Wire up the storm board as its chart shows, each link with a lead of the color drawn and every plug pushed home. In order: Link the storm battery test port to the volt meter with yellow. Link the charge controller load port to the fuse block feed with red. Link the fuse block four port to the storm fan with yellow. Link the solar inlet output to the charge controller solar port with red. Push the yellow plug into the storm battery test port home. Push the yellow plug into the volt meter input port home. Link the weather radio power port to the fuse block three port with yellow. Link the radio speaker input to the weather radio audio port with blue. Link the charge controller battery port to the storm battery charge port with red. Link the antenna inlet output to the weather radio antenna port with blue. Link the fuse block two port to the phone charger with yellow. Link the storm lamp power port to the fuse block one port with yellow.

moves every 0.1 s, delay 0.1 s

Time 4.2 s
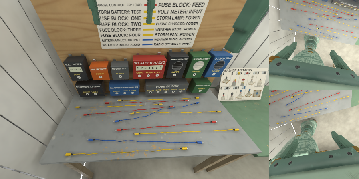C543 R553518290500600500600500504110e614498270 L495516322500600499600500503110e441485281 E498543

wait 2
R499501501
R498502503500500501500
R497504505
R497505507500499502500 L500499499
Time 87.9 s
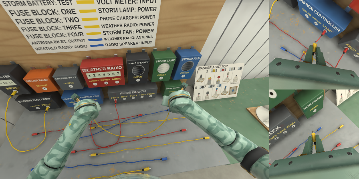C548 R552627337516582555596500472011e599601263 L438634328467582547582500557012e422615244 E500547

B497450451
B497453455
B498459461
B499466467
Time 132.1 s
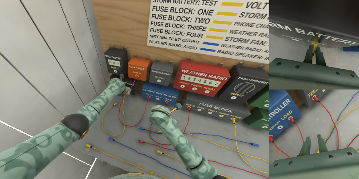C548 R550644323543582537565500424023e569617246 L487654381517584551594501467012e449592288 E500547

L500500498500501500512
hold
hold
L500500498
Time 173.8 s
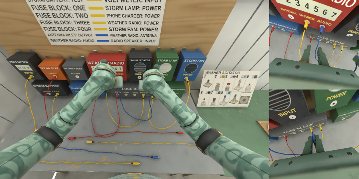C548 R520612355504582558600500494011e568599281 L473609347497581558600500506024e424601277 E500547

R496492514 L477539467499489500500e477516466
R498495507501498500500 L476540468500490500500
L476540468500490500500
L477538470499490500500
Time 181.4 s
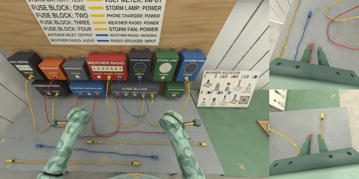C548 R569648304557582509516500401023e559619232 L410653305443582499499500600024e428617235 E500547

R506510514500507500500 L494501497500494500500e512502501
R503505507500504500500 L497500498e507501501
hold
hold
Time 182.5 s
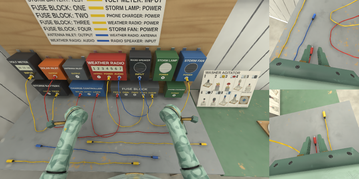C548 R572654310557582501503499400023e558618240 L407654304443582494490500600024e431618236 E500547

R499519501501503500500 L502519499
R498525501e507500504 L502525498
R498524501500502501500e508500505 L501524499501501501500
R499521500e507500503 L501520499
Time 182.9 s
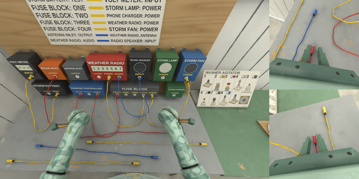C548 R572663311558582500500500400023e560618241 L407663303443582494490500600024e428617235 E500547

R499515500e505499502 L500515499
R500510500501500500500 L500510500500500499500
R500506500 L500506500
R500504500 L501503500
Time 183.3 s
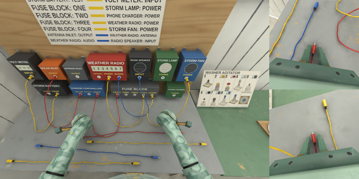C548 R571669311557582500499500400023e562618242 L407669304442582495491500600024e427617235 E500547

hold
L500500500
hold
hold
R500500500500500500476 L500500500500500500477
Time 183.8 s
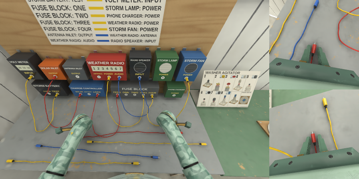C548 R571669311557582500499500400023e562618242 L408669304443582495491500600024e427617236 E500547

hold
R501501500
hold
R500500500 L500499500
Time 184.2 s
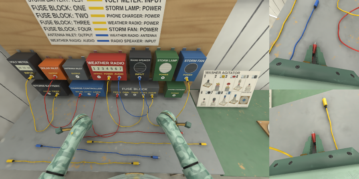C548 R571669311557582500499500400011e562618242 L408669304443582495491500600012e427617235 E500547

R500497500 L501496500
R499492499 L502492499
R497485497500498500500 L503486498500502500500
R496479494500496500500 L503480496500504500500e500501492
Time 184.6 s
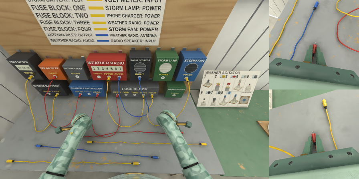C548 R571666310557582501500501400011e560618241 L408666303443582496492500600012e428617234 E500547

R496474489499492500500 L504475491500508500500e496500485
R495470485499489500500 L504473487499512500500e493499479
R494469483499485499500 L504473485499515501500e488496475
R493469485499482499500 L505474485500518501500
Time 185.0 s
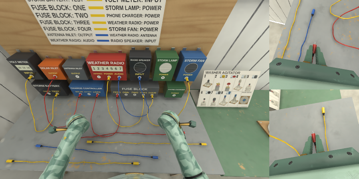C548 R569655306556583508513500401011e560619234 L410656299443582503506500600012e426617229 E500547

R491468495499481499500 L511475492500519500500
R488468506500481500500e507500501 L518475501499519500500
R485468519500481500500e504500515 L526475512499519500500
R482468527499481500500e498500524 L533476521499519500500
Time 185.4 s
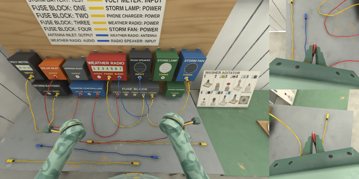C548 R564640307551582525544500410011e564619231 L417644299447582521537500593012e421615222 E500547

R480468531500481500500e494499529 L537477527500518500500
R480468531500481500500e494497531 L539477530500519500500
R481467531500481500500e494495532 L540476530500519500500
R481467531500481500500e493493533 L540476530500519500500
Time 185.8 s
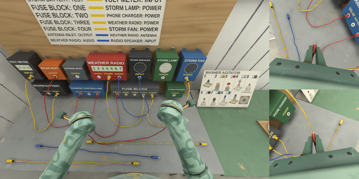C548 R556628319544582536564499423011e562618240 L432635309453582533558501581012e425617230 E500547

R481467532500481500500e493492534 L540476530500519500500
R481467532500481500500e493490534 L539476529500519499500
R480468531500481501500e493488534 L540476529500519499500
R480468530501482501500 L539477529500519500500
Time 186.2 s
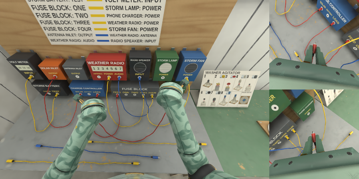C548 R547612334530582548585499448011e557613259 L451623323466582546581501559012e435616248 E500547

R483471528501484500500 L535479526501517500500
R486475524500486500500 L530482522500515499500e508491527
R490481516500489500500 L522486516500511499500e504493521
R493488510501493501500 L513491510500507499500
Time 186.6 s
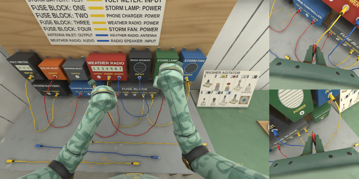C548 R541601344519582553594499467011e555607270 L464616333477582552592501540012e439613259 E500547

R497494504 L507496504
R499498501500499500500
hold
hold
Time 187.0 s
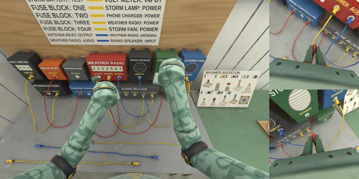C548 R540600346517582554595500470011e555607271 L466614334479582553593500537012e440612261 E500547

hold
hold
hold
B501505501
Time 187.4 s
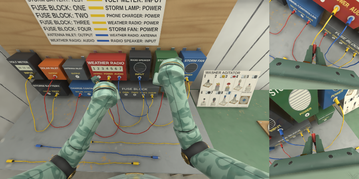C548 R540600346517582554595500470011e555607271 L466615334479582553593500537012e440612261 E500547

B502513503
R498499500 B502521506
B502528508
B503536509
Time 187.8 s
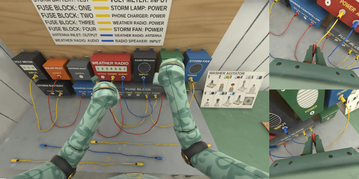C548 R540600345517582554595500470011e554607271 L466615334479582553593500537012e440612261 E500547

B504543511
B505548512
B505553513
B505557514
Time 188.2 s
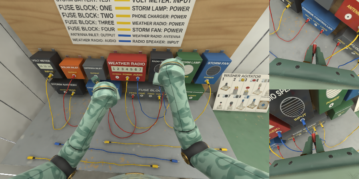C548 R540600345517582554595500470011e554607271 L466615334479582553593500537012e440612261 E500547

B505559515
B505560516
B505561516
B505559515
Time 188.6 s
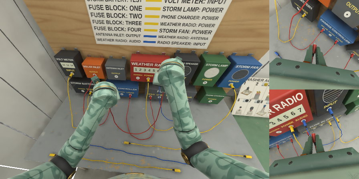C548 R540600345517582554595500470011e555607271 L466615334479582553593500537012e440612261 E500547

B505556514
B505552513
B504548512
B503542511
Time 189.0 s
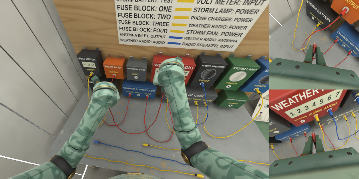C548 R540600345517582554595500470011e555607271 L466615334479582553593500537012e440612261 E500547

B503535509
B503527507
L502499500 B502519505
B501511503
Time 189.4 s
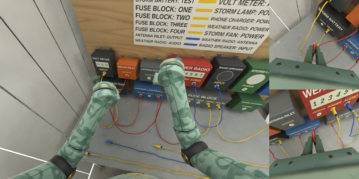C548 R540600345517582554595500470011e555607271 L466615334479582553593500537012e440612261 E500547

hold
hold
hold
hold
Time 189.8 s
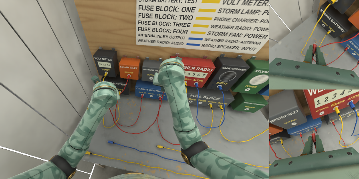C548 R540600346517582554595500470011e554607271 L466614334479582553593500537012e440612261 E500547

hold
hold
hold
hold
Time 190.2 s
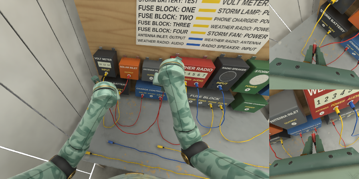C548 R540600346517582554595500470011e555607271 L466614334479582553593500537012e440612261 E500547

hold
hold
R500505500 L493501503500501500500
R499511501500499500500 L484502507500502500500
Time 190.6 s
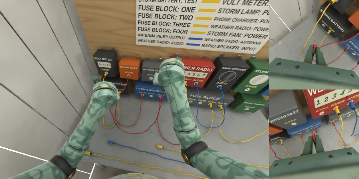C548 R540601346517582554595500470011e555607271 L465615335479582553593500537012e438612261 E500547

R498520502500498500500 L470504513500504500500
R497528503500497500500 L460506517500505500500e450490505
R497533504500496500500 L453507520500506500500e443485504
R496534504500496501500 L452507522501506500500e445482500
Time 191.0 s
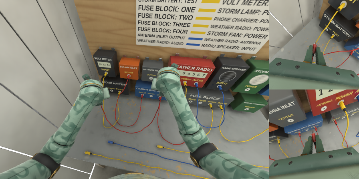C548 R539612347516582555596499473011e566608269 L449617342482582554595501530012e420608263 E500547

R496534504500496501500 L457511522501507499500
R497534504500496500500 L464516523500508499500
R497535504501496500500e520498497 L478526525500509500500
R497535504501496501500e518498498 L491536527501510500500
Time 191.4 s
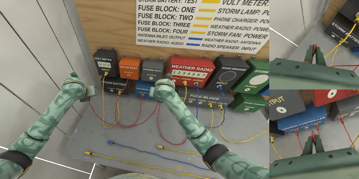C548 R537627349513582556598499478011e575608268 L434625352489582556598500520012e404601263 E500547

R498534505500497501500e513498498 L501542528501511500500
R499532505500497501500 L506543528501512500500
R500529507 L511539526501513500500
R502527508500499500500 L516533523500514500500
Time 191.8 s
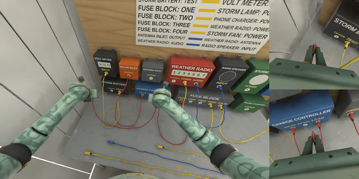C548 R536641352511582556598500481011e579607267 L436643364498582557600500503012e406600267 E500547

R502524508 L520524520500514500500
R502521508 L522517518500513500500
R502516506 L519511513500510500500
R501510504 L514506507500507500500
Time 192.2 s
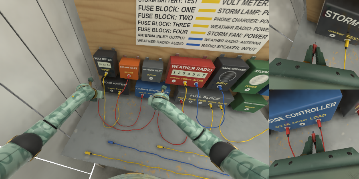C548 R537650355511582556598500482011e578607268 L443651372508582556599500485012e412598274 E500547

R500505501 L508503503
hold
hold
hold
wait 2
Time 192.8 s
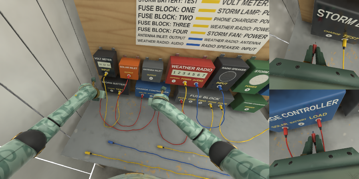C548 R537652355511582556598500482011e578607269 L445652373510582556598500482012e413598275 E500547

L500500499
hold
L500500499
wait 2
R496500503 L505500501
R491501507 L512500502
R486502512 L520501505500501500500
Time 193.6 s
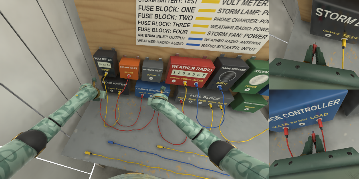C548 R536652357511582556598500482011e576606270 L448652373510582556598500482012e415598276 E500547

R483503515 L525502507
R486503515 L523502509499500500500
R491501514 L517501509
R497499512500499501500 L510500509
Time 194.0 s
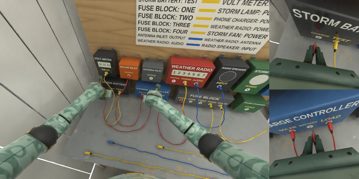C548 R530653363511582556598500482011e569604276 L457653377510583555598500482012e423597281 E500547

R500499510e500493510 L505499509
R502499509 L503498509
R502499509 L502499509
R502499509 L501499509
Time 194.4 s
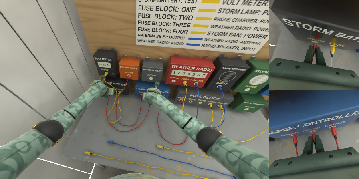C548 R530653367510582556598500482011e569601279 L458653381510583555598500482012e426595284 E500547

R502499511 L503499511
R502499511 L503499511
R502499512 L503499511
hold
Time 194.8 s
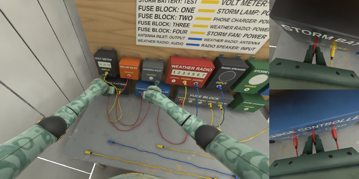C547 R530653370510583555598500482011e568600282 L458653383510583554598500482012e429593288 E500547

hold
R501499503 L501499502
R500499499 L501499498
R500499498 L500499497
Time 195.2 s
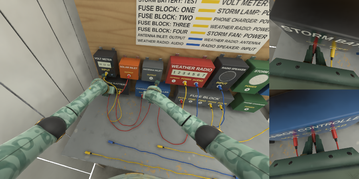C548 R530653368510583555598500482011e568601279 L458653382510583555598500482012e427594285 E500547

hold
L501499498
hold
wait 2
R499499498
